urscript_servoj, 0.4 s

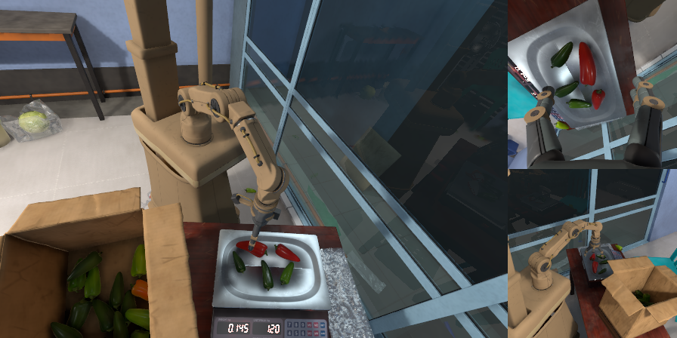R joints 13 55 61 -21 76 -149, 458 -93 221, 0 0 -100, -42 91 0, 106, tips 0 -60 123, 10 60 124, -10 60 124. Torso joints 316. Camera 606 -394 825, -38 56 -73, 73 67 14
servoj([0.2309, 0.9606, 1.0568, -0.3696, 1.3203, -2.6088])
rq_move(0)
set_thumb([0.000, -0.060, 0.123])
set_index([0.010, 0.060, 0.124])
set_middle([-0.010, 0.060, 0.124])
set_torso([0.316])

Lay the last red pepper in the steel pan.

servoj([0.2326, 0.8573, 1.1429, -0.3796, 1.3495, -2.6203])
rq_move(1)
set_thumb([0.000, -0.063, 0.123])
set_index([0.010, 0.063, 0.124])
set_middle([-0.010, 0.063, 0.124])
